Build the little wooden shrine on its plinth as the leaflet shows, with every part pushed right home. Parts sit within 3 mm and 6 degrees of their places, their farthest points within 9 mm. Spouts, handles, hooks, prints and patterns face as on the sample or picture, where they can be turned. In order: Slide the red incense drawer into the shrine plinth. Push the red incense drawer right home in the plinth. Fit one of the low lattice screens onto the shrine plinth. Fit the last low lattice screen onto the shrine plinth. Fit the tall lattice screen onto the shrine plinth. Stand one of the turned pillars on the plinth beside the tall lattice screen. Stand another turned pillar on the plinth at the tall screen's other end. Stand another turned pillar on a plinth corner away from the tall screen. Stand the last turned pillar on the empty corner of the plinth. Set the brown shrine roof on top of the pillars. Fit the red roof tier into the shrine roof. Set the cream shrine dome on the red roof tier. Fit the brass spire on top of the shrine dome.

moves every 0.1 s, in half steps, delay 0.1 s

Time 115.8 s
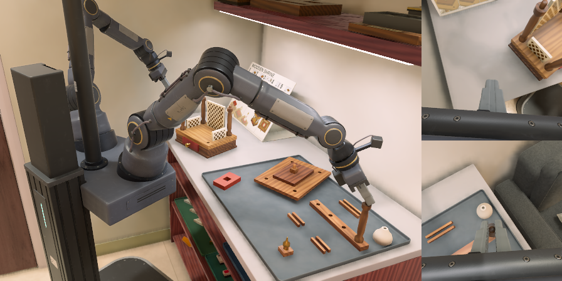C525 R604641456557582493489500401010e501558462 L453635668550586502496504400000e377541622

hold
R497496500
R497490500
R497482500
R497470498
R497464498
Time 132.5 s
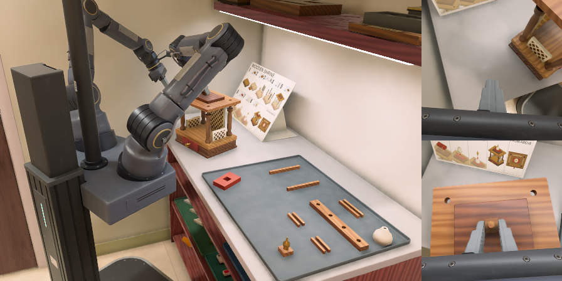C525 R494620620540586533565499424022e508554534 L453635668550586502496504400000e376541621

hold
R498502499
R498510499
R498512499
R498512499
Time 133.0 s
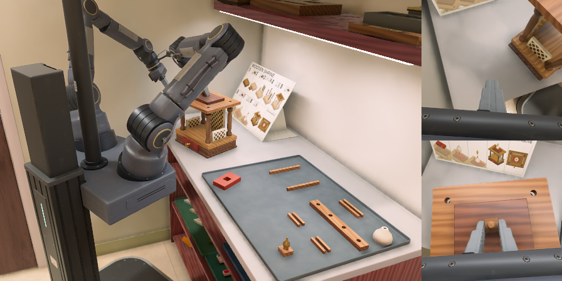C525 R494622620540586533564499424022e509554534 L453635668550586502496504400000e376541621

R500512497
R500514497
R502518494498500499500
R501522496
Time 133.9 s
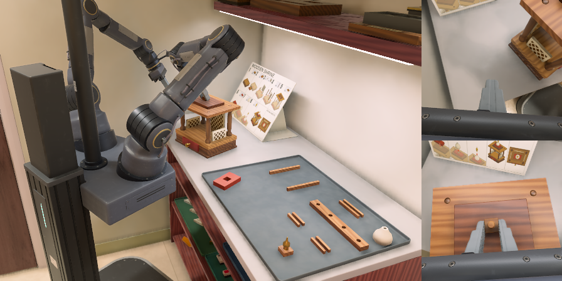C525 R494626620540585534565500424022e509555536 L452635668550586502496504400000e377541622

R501508496
R501500496499500502515
R500498497
hold
hold
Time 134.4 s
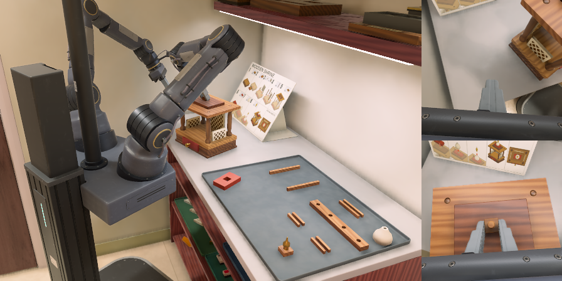C525 R494626620540585533565500424022e509555536 L453635669550586502496504400000e376541621

hold
hold
R500498497
R500486497
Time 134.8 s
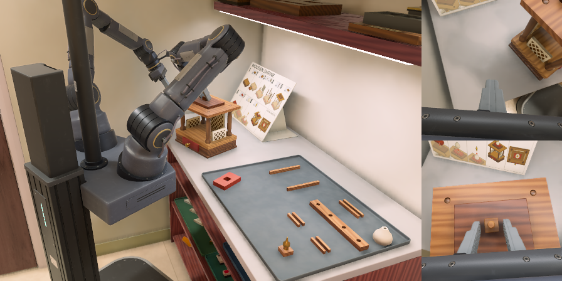C525 R494626620540586533565500424037e509555536 L453635668550586502496504400000e376541621

R500472497
R498458496
R497450495502498501500e498490483
R494456488502492501500
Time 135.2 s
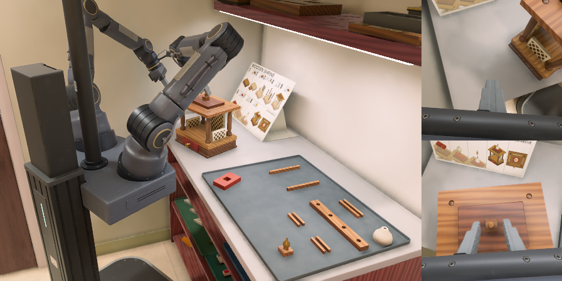C525 R493619619539586533565500424037e508553534 L453635668550586502496504400000e376541621

R492470475499486502532
R486480460497480500500
R484488449497476500500
R485496442498474503500
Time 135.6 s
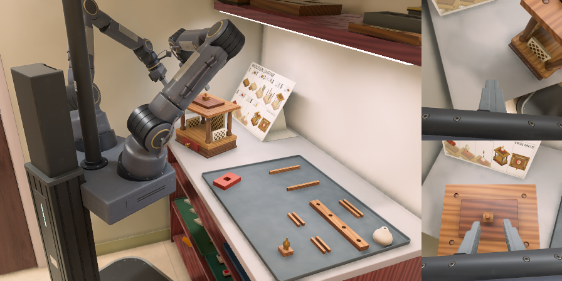C525 R491613613535586537574499432041e508550526 L453635668550586502496504400000e376541621

R487504436498476503500
R496514425498478503500e496490415
R505522417498482503500e491492406
R514534412498490503500e479490404
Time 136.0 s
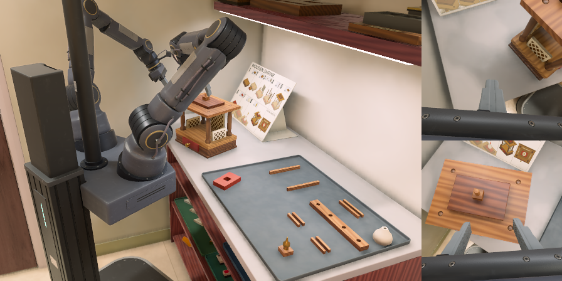C525 R489615599526587541584500446069e508547509 L453635668550586502496504400000e376541621

R521542407496494502500e468488405
R528548410496500502500e466492414
R536554413496506502500e470500425
R539558416498510503500e480510435
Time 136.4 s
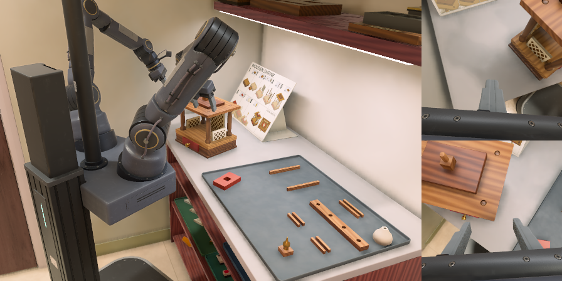C525 R495625580524589540586500449069e501544488 L453635668550586502496504400000e376541621

R540560417496512502500e491516441
R541562420495514503500e496518451
R542564421495516503500e496518456
R540566422495516503500
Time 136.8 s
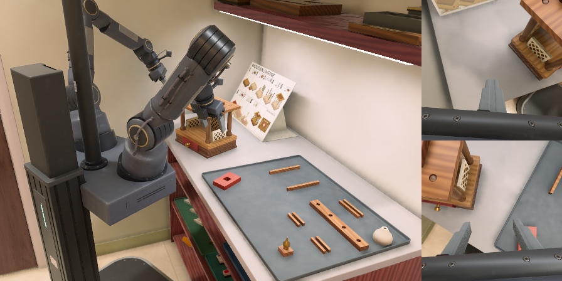C525 R504638562525590535581500441069e498547475 L453635668550586502496504400000e376541622

R537566422495514503500
R533566424493512505500
R529568426493510505500e513532467
R521566438493506505500e525542472
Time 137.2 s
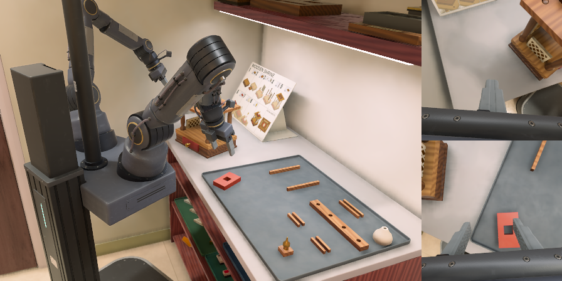C525 R511653546525593529575501434069e498552467 L453635668550586502496504400000e377541622

R512562453495504503500e534548476
R506548474e534546486
R502534488497502500500e531538494
R500516497e518522499
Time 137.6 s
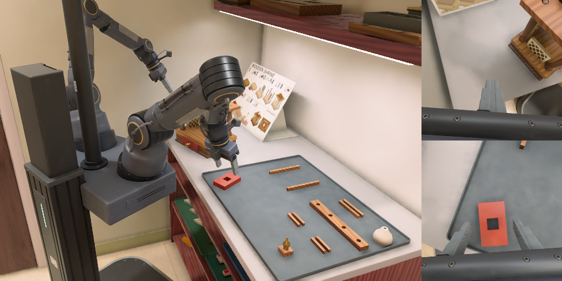C525 R514666538523594526573501432069e504562461 L453635668550586502496504400000e377541622

Re507504501
hold
hold
hold
hold
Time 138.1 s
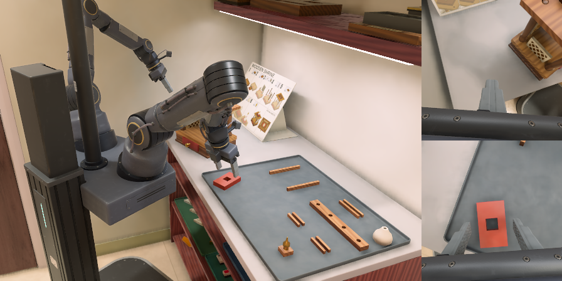C525 R514667538523594525573500432069e507564461 L453635668550586502496504400000e377541622

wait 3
R498508499
R498520499
R498530499
R498536499
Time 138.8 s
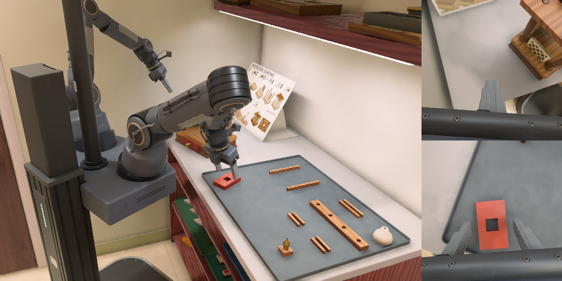C525 R514670538523594525573500432069e509567461 L453635668550586502496504400000e377541622

R497532500
R497524498e521542493
R498512499
hold
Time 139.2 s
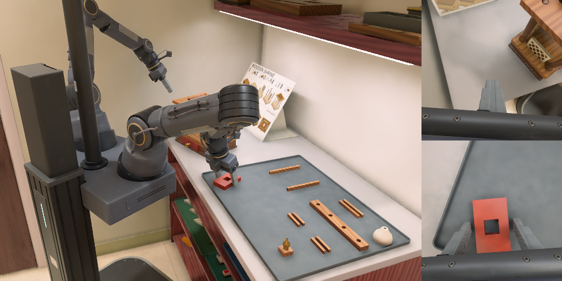C525 R514676538523594525573500432069e515577460 L453635668550586502496504400000e377541622

R497498500500498500500
R498498499500498500460
R498498499500500500460
R498498499500500500460
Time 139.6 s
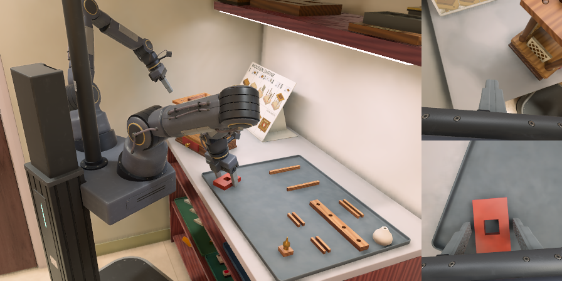C525 R514677538523594525574500432069e515578460 L453635668550586502496504400000e377541622

hold
R498500499500500500460
R498500499500500500460
R498498499500500500490
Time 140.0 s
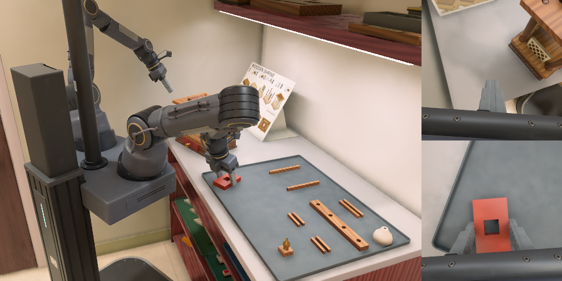C525 R514676538523594525574500432054e515578460 L453635668550586502496504400000e377541622

R498484499500500500490
R498470499501500498490
R498464499
R497468500500500500500
